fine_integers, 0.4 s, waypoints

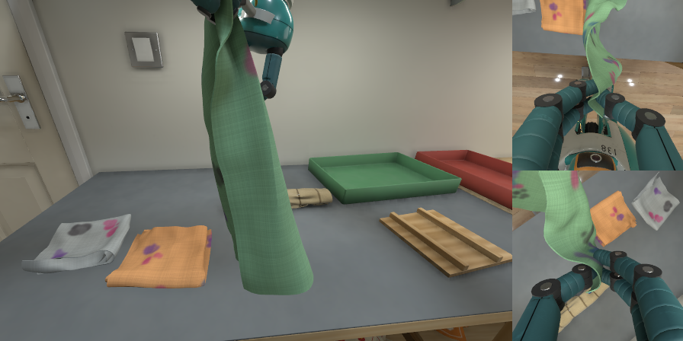R 528 -2 251, -16 32 -93, 53 83 19, 0, tips 0 -3 145, 12 4 147, -12 4 147. L 369 7 347, 1 -1 -100, 4 -100 1, 0, tips 0 5 146, 12 -3 147, -12 -6 148. Base. Head -4 24. Camera 200 -7 296, 91 -6 -41, -7 -100 0
52834,-219,25102,-7592,-27623,-3993,0,0,-299,14475,1151,377,14706,-1152,359,14706,36911,654,34685,31353,651,85,0,0,543,14576,1151,-269,14679,-1152,-558,14754,0,0,0,-697,4183

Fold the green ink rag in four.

53089,565,26302,-5630,-29394,-2436,0,0,1675,13247,1151,-1319,13818,-1152,-1412,13842,35415,758,32185,31353,1114,-151,0,0,-1732,13234,1151,1491,13754,-1151,1370,13779,-25,-48,-1,-698,4184
